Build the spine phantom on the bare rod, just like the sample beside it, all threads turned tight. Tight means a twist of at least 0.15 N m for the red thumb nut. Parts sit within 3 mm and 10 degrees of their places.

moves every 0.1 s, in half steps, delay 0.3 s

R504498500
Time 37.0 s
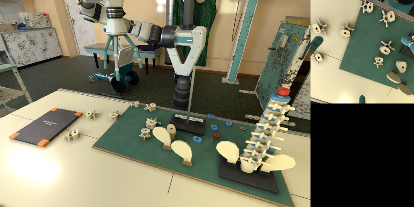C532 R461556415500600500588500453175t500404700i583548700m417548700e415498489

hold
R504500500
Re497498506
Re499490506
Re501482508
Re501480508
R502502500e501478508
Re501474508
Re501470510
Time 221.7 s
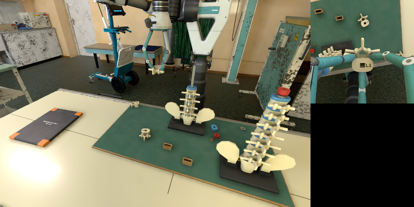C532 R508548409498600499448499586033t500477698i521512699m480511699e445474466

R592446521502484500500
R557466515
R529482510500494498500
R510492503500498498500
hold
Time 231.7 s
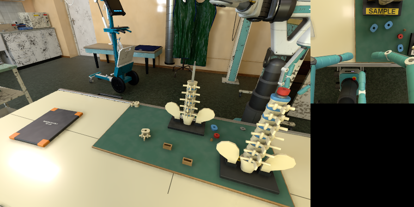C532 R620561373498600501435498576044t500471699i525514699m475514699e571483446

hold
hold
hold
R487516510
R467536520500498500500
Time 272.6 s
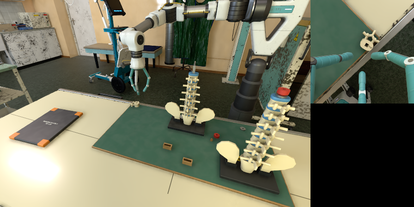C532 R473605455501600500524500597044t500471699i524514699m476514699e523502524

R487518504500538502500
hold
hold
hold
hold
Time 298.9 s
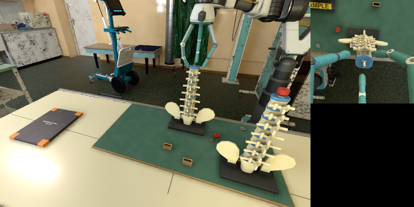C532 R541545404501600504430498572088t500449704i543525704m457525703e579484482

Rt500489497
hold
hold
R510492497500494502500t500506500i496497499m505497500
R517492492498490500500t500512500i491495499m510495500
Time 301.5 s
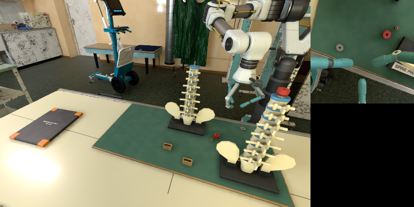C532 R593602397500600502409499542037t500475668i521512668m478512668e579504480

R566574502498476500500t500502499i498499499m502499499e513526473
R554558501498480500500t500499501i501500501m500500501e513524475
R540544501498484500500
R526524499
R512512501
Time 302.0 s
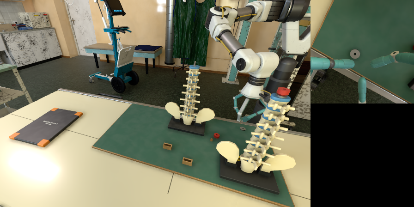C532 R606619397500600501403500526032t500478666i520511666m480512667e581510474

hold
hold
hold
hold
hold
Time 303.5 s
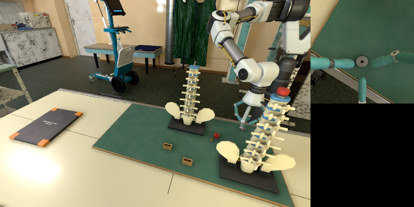C532 R609629397500600500402500522033t500477667i520511667m480512667e583515472

hold
hold
Rt500503500i498499500m502499500
Rt500505500i496498500m504498500
Ri496498500m504498500
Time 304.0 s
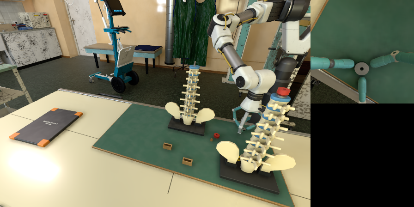C532 R609634397500600500403500522033t500477667i520511667m480512667e584517471

Rt500505500i496498500m504497500
Rt500505500i496498500m504497500
Ri496498500m504497500
Rt500501499i499499499m501499499
Rt500502498i496498498m504498497
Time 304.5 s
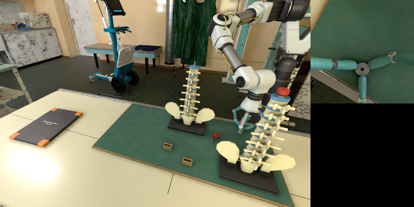C532 R609634397500600500402500522022t500484667i515509667m485509668e584517471

Rt500503497i496497497
Rt500504498i495497498m505497498
hold
hold
hold
R502478500
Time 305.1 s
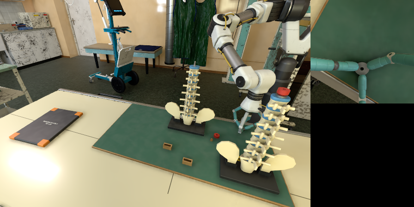C532 R609634397500600500403500522018t500486666i514508667m486508667e584517471

R500452502500502500500
R486416502500510500500
R467388506500520500500
R444370509500532500500e472442551
R430364514500542500500e473440555
R419362516500550500500
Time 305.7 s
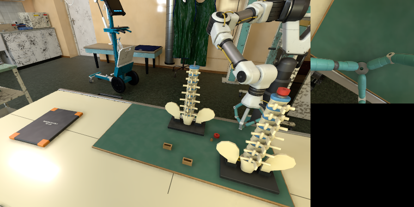C532 R607624398500600500404500526018t500485666i514508667m486508667e582513474

R415360518502556500500
R413362518502562500500
R413362520502566500500
R413362520500568500500
R413362522500572500500
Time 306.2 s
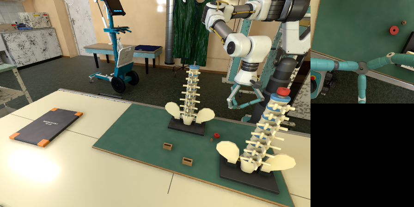C532 R591597400500600500418501557018t500485666i514508667m486508667e577501486

R413362522500574500500e494458530
R411364519502576500500
R407368519502576502500
R403374518502576502500
R394386513502570502500
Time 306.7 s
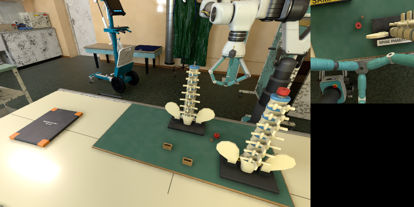C532 R572570404501600499456501590018t500485666i514508667m486508667e575493494

R388400510500562500500
R399424504500546500500
R417448502500532502500
R449472502
Rt500503498i497498498m505499497
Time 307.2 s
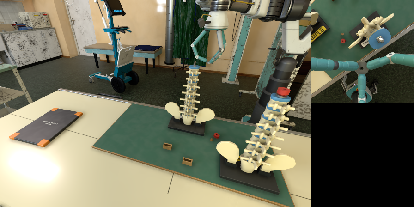C532 R551548406501600499501501600018t500485666i514508667m486508667e576486492

hold
hold
hold
R490504501
R480510500498500502500
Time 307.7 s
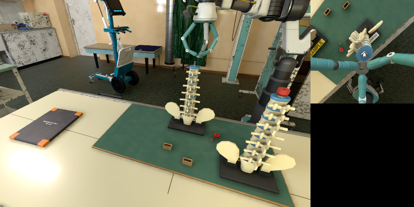C532 R544545406500600500508500600018t500486666i515508667m487508667e577485489

R478516499496500501500
R486518500
R494516503
R500514502
R504514500
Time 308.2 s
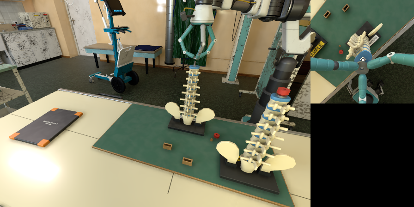C532 R540547406499600498508502600018t500486666i515508667m487508667e577486489

R504512500
hold
Rm504497498
hold
hold
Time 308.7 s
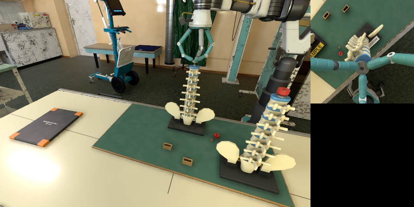C532 R540551406499600498508502600018t500486665i515508667m486509666e577487490

R504508502
R504518502t500502499i497498499m503498499
R504518502t500501500i499499500m501499500
R504510500t500499500i501500500m500501500
Rt500498500i501501500m499501500
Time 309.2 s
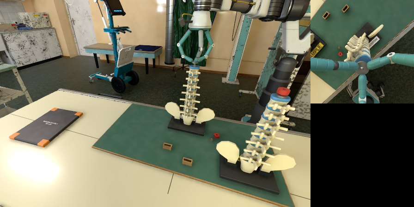C532 R540553406499600498508502600018t500486666i514508667m486508667e576488490

Rt500497500i502501500m498501500
Rt500494500i505503500m495502500
Rt500494501m495502500
hold
Rt500498501
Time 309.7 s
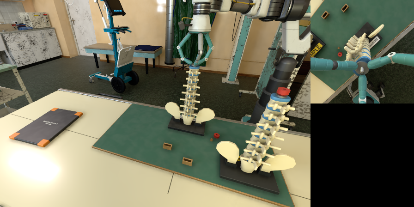C532 R540554406499600498508502600024t500482666i517509667m484509667e576488490

Rt500499501m499500501
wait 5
R506496503
hold
hold
hold
R510474497500496500500
R520456488502488500500
R545456461502466502500e513476461
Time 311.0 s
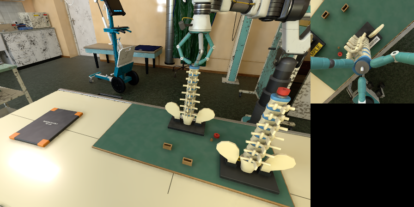C532 R540554406499600498508502600033t500477667i520511667m480511668e576488490

R571478434505446505500
R579524413505438507500
R576566409505442505500
R562604421503454504500
R552626434504464502500
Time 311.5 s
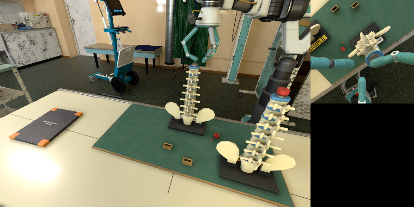C532 R549549397498600499484500599033t500477667i520511667m480511668e579485483

R545636449502472502500
R543642461502476502500
R541646475500480502500
R540648485500484502500
R539648493500486500500
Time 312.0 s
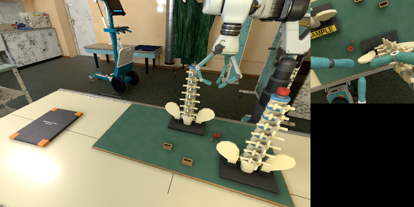C532 R559573384496600502459496591033t500477667i520511667m480511668e583494470

R540648499500488500500
R539646507500490500500
R539638511500492500500
R535616512500492502500e514552488
R527588511
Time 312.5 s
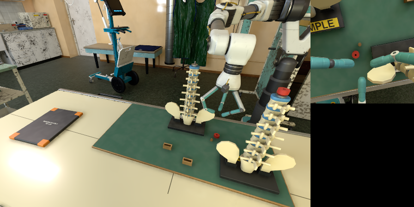C532 R566604382495600502450495587033t500477667i520511667m480511668e585508466

R517552508
hold
hold
hold
hold
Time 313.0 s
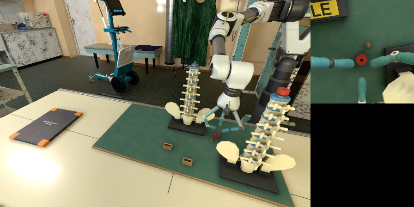C532 R571622383494600502447495585033t500477667i520511667m480511668e587515464

R502518502
R500538502
R500550502
R500548502500500500500
R502540502
R504534502
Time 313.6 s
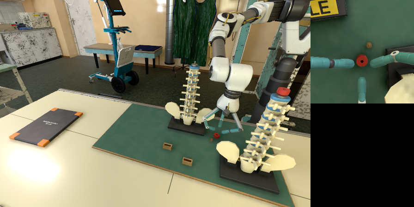C532 R571626384494600502447495585033t500477667i520511667m480511668e588518463

R502522502
hold
hold
Rt500503500i498499500m503499500
Rt500505500i496498500m505498500
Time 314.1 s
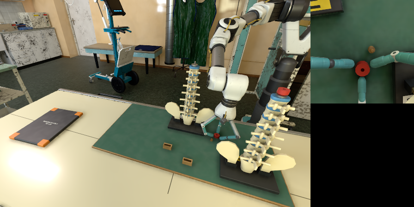C532 R571634384495600503447495585033t500477667i520511667m480511668e590522462

Rt500505500m505498500
Rt500505500i496498500m505497500
Rt500505500i496498500m504497500
Rt500501500i499499500m502499499
Rt500503497i495497497m505497496
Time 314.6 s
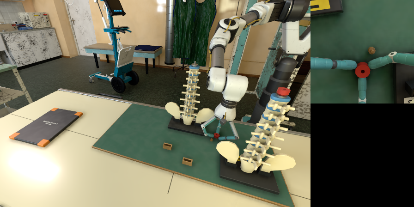C532 R571634384494600502447495585022t500483668i516509667m485509668e590522462

Rt500506495i492495495m509495494
Rt500508495i490495494m509494494
Ri491495495
Rm508495496
Ri492495496
hold
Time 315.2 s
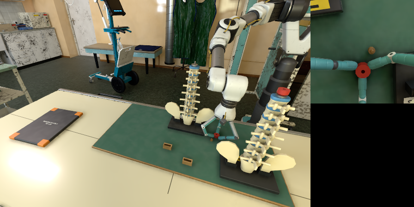C532 R570634384494600502447495585020t500484666i515509666m486508667e590522462

hold
R504476502
R502452502500498500500
R502418502500494500500
R502392502500490500500
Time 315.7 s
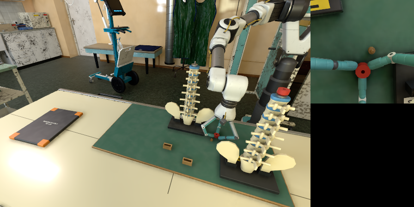C532 R571634384494600502447495585020t500484666i515509666m486508667e590522462

R502368500500486498500
R502352502500480498500
R500342502500472498500
R497340506500464500500
R491338511500452500500e482430530
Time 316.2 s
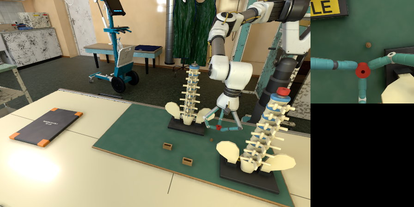C532 R570613384495600502441496581020t500484666i515509666m486508667e585511467

R486340518500442498500
R476342527500432498500
R467348538502424498500
R458354547500418500500
R449360556500416500500
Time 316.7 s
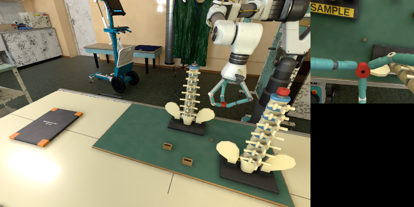C532 R568584385495600499421496561020t500484666i515509666m486508667e580497475

R435370567500414502500
R425382573500414502500
R412404578500414502500
R406428579500420502500
R413458570500434502500
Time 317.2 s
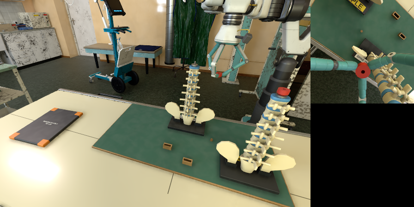C532 R558556395496600496400496508020t500484666i515509666m486508667e577488487

R429480556502450502500
R457492535502470502500
hold
R497496506
R502496502500498502500
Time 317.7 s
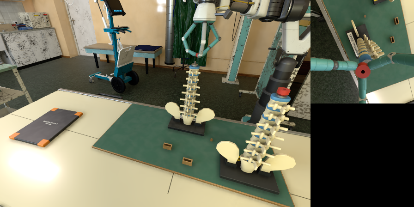C532 R541545409497600494408495461020t500484666i515509666m486508667e575487495

hold
hold
hold
R508504485
R511512473502500500500e506494465
R512518471e506498465
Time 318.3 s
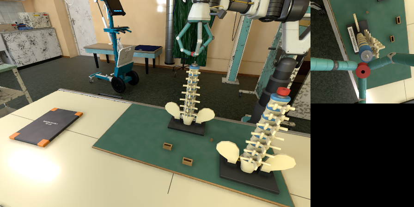C532 R539545410497600494410495457020t500484666i515509666m486508667e575487496

R508520481
R507518495
R504518502
R504516502
R504514502
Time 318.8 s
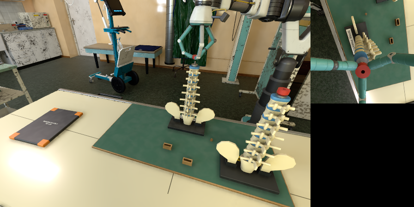C532 R540549406497600496410495457020t500484666i515509666m486508667e576487492

R504510502t500506497i491495495m509495496
hold
hold
R504498500500522498500
R504498500500548498500
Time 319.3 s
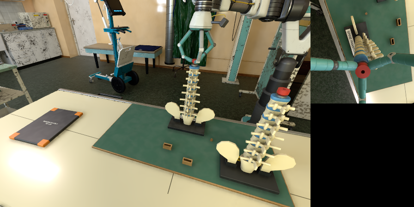C532 R540552406497600495410495457020t500484666i515509666m486508667e576488492

R504498500502588496500
R504498500502616496500
R504498500502638496500
R504498500502646496500
R504498500501648494500
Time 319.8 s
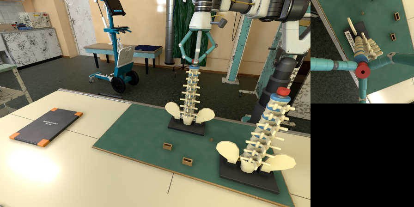C532 R540552406497600497401497485020t500484666i515508666m486509667e576488490

R504498500501648494500e506498485
R502498500499650496500
R502498500498650498500
R502498500500650500500
R502498500500650500500
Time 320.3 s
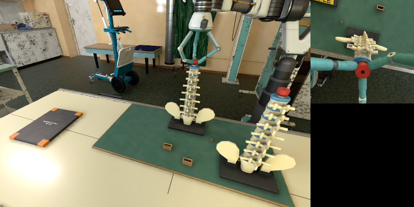C532 R540552406500600500434500575020t500484666i515508666m486509667e577487488

R502498500500650500500
R502498500500650500500
R502498502500650500500
R502498502500648500500e501498492
R502498502500648500500i491497496m508494495
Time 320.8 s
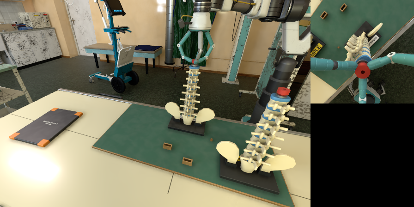C532 R540552406500600500532500595020t500484666i515508666m486509667e577488488

R502498502500650500500
R502498502500650500500
R502498502500650500500
R504498502500650500500
R503498504500650500500
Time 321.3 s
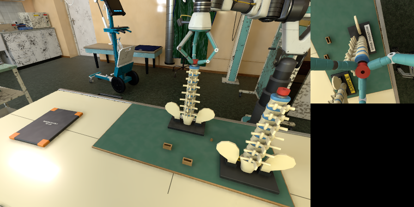C532 R540552406500600500598500521020t500484666i515509666m486508667e577487488

R503498504500650500500e501494492
R504498502500650500500
R504496502500650500500
R504496502500646500500
R504496502500624498500
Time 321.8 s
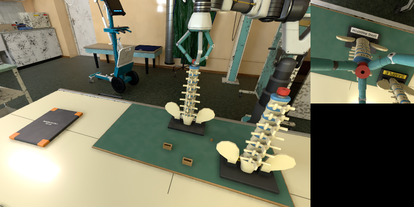C532 R540552406500600500568500427020t500484666i515509665m486508666e577486488

R506496503500598500500
R504496502500562500500
Ri492495497
hold
hold
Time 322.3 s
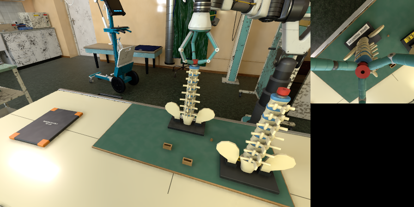C532 R540552406500600500487500401020t500484666i515509665m486508666e577486488

hold
R504498502500496500500t500505498i493497497m506496497
R504498502500490500500t500502499i498499499m502499499
R504496502500472500500t500499500i501500500m499500500
R504496500500448500500t500499500i501500500m499501500
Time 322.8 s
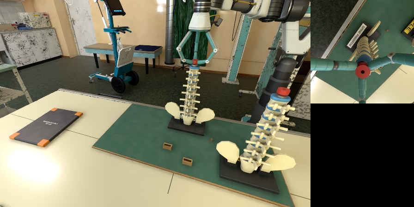C532 R540552406500600500478500402020t500484666i515509666m486508666e577486488

R504496500500410500500t500498500i501500500m499501500
R506496501500378500500t500498500i502501500m499501500
R506494501500356500500
R506494501500346500500
R504494500500344500500i499500500e502498496
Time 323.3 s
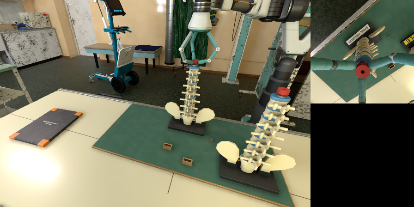C532 R540552406500600501520500402025t500481667i517510666m484510667e577487488

R504494500500342500500i499499500
R504496500500342500500
R504496500500342500500t500499500m499501500
R504498502500342500500
R504496502500342500500
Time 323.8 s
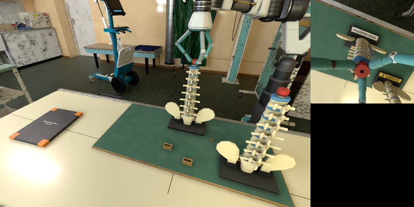C532 R540551406500600500596500471026t500481667i517510666m483510667e577486488

R504496502500342500500i500501501
R504496502500342500500i501501501
R504496500498342500500m499500500
R504496500498342500500t500499501e500500496
R504496502498342500500
